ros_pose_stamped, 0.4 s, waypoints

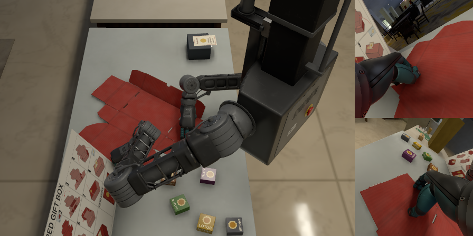R 325 9 16, -4 -3 -100, -54 84 0, 66, tips 9 12 123, 20 92 125, 4 93 123, -12 92 122. L 446 315 3, 5 10 -99, -52 -85 -11, 0, tips 35 -65 102, 21 -42 63, 5 -40 64, -10 -38 59. Base. Camera -321 872 1416, 41 -49 -77, -76 -65 1
right_pose: {position: {x: 0.3251, y: 0.0086, z: 0.0162}, orientation: {x: 0.284, y: -0.959, z: 0.007, w: 0.021}}
right_gripper: {position: 0.0656}
right_thumb: {thumb_x: 0.0093, thumb_y: 0.0117, thumb_z: 0.1230}
right_index: {index_x: 0.0203, index_y: 0.0918, index_z: 0.1252}
right_middle: {middle_x: 0.0036, middle_y: 0.0929, middle_z: 0.1234}
right_ring: {ring_x: -0.0121, ring_y: 0.0915, ring_z: 0.1220}
left_pose: {position: {x: 0.4456, y: 0.3148, z: 0.0027}, orientation: {x: -0.961, y: 0.270, z: -0.010, w: 0.053}}
left_gripper: {position: 0.0000}
left_thumb: {thumb_x: 0.0347, thumb_y: -0.0650, thumb_z: 0.1017}
left_index: {index_x: 0.0207, index_y: -0.0419, index_z: 0.0635}
left_middle: {middle_x: 0.0055, middle_y: -0.0403, middle_z: 0.0637}
left_ring: {ring_x: -0.0099, ring_y: -0.0377, ring_z: 0.0589}
base: {forward: 0.0000, left: 0.0000, turn_left: 0.000}

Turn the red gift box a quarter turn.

right_pose: {position: {x: 0.3197, y: 0.0017, z: -0.0077}, orientation: {x: 0.280, y: -0.959, z: 0.015, w: 0.035}}
right_gripper: {position: 0.0709}
right_thumb: {thumb_x: 0.0154, thumb_y: 0.0041, thumb_z: 0.1242}
right_index: {index_x: 0.0210, index_y: 0.0892, index_z: 0.1255}
right_middle: {middle_x: 0.0037, middle_y: 0.0901, middle_z: 0.1250}
right_ring: {ring_x: -0.0124, ring_y: 0.0909, ring_z: 0.1218}
left_pose: {position: {x: 0.4508, y: 0.3363, z: -0.0004}, orientation: {x: -0.962, y: 0.269, z: -0.012, w: 0.045}}
left_thumb: {thumb_x: 0.0342, thumb_y: -0.0652, thumb_z: 0.1015}
left_index: {index_x: 0.0207, index_y: -0.0419, index_z: 0.0637}
left_middle: {middle_x: 0.0056, middle_y: -0.0399, middle_z: 0.0640}
left_ring: {ring_x: -0.0109, ring_y: -0.0409, ring_z: 0.0642}
